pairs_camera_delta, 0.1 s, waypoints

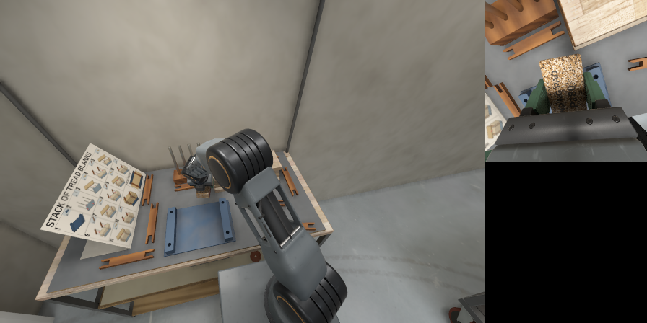R -170 99 808, 0 38 92, 100 0 1, 55. Base. Head -12 46. Camera 817, 0 -70 -72

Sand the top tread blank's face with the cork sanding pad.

position x=+14 y=-59 z=+45 rotation rx=+0.4 ry=-5.8 rz=-5.9 grip=-10 | base forward=+0 left=+0 turn_left=+0.0
